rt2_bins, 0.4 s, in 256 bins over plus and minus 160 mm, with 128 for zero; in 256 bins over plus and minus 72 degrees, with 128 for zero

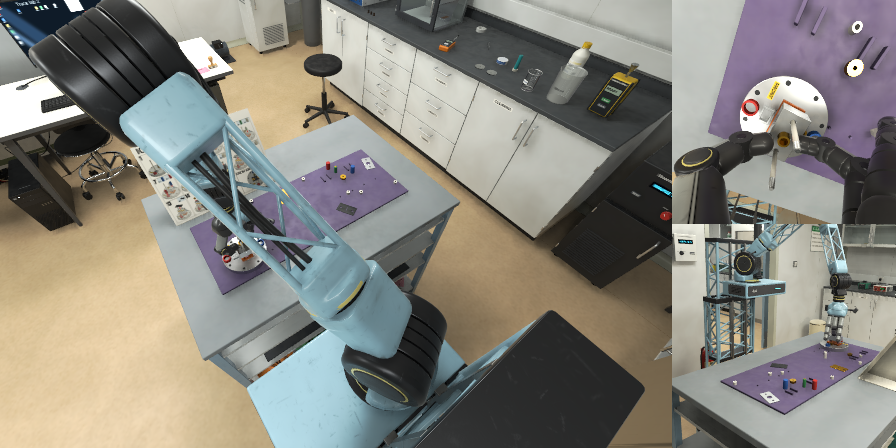R 633 86 81, 0 0 -100, 36 -93 0, 23, tips 0 -25 158, 30 120 161, 0 22 160, -30 120 161. Base. Camera 0 160 913, 49 -36 -80, -59 -81 0

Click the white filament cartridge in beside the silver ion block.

0 128 127 161 128 128 128 215 128 128 128 128 129 127 128 128 128 128 130 127 128 128 128
